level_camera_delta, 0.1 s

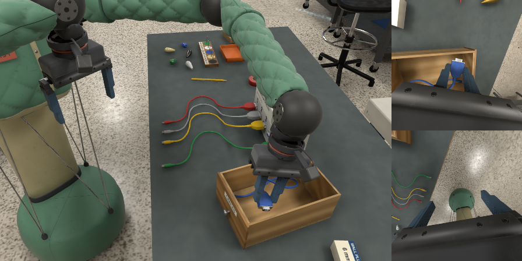R -231 393 536, 0 100 0, -69 0 -73, 110. L 154 567 431, -17 97 -17, -98 -19 -7, 30. Camera 693, 0 66 75, 100 0 0

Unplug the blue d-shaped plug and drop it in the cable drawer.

R500500500500500500500 L497538520506515497470
